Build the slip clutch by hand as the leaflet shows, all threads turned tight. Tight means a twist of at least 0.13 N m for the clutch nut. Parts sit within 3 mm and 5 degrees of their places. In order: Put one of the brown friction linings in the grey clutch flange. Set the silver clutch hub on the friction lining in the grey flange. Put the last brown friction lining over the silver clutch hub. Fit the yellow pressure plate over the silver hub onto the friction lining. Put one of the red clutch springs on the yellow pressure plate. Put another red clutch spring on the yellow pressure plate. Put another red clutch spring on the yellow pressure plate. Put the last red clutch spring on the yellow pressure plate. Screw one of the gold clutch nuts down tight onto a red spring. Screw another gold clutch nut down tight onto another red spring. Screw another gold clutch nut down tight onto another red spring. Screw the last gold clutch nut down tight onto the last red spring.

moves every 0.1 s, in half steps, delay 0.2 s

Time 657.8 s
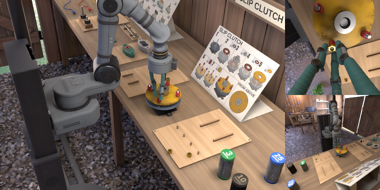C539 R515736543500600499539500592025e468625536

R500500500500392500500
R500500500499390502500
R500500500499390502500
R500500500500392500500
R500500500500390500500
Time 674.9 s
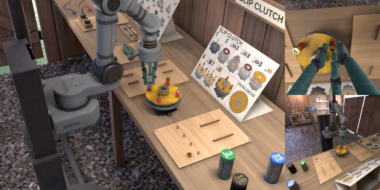C539 R505735565500600500403500524025e467625538

R500500500500390500500
R500500500500390500500
R500500500500388500500
R500500500500388500500
R500500500500398500500
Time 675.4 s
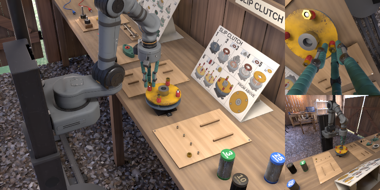C539 R505735565500600500438500421025e470626533

R500500500500436500500
R500500500500476500500
hold
hold
R500500500500526500487
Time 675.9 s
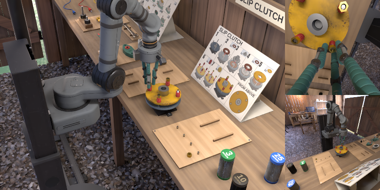C539 R505735565500600500484500401025e471626532

R500500500500554500500
R500500500500580500500
R500500500500600500500
R500500500500610500500
R500500500502612501500
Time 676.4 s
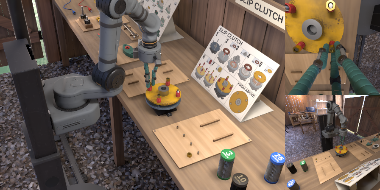C539 R505735565500600500442500419017e470626534

R500500500502610501500
R500500500502610501500
R500500500500610500500
R500500500500612500500
R500500500502610501500
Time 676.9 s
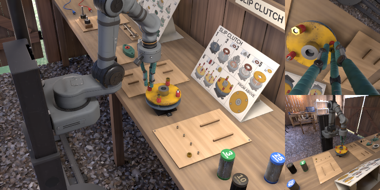C539 R505736565500600500402500520016e467625537

R500500500502610501500e485500524
R500500500502610501500
R500500500500610500500
R501500498500612500500
R501500498500610500500
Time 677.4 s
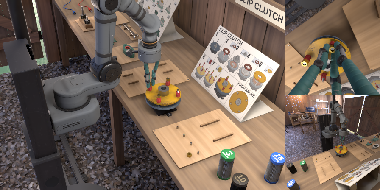C539 R505736565500600500468500595016e464625543

R501500498500610500500
R501498498500610500500
R501498498500612500500
R501498498501612498500
R501498498501610498500
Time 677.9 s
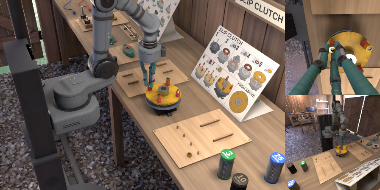C539 R505736565500600500558501582016e461625548

R501498498500610500500
R503498500500610500500
R503498500500612500500
R501498498501610498500
R501498498501602498500
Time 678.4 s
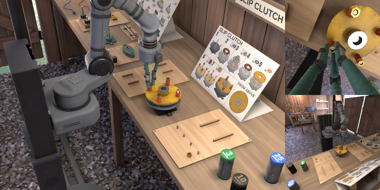C539 R505736565500600500598500480016e459626553

R501498498500564500500
R503498500500524500500
hold
hold
R501498498500474500510
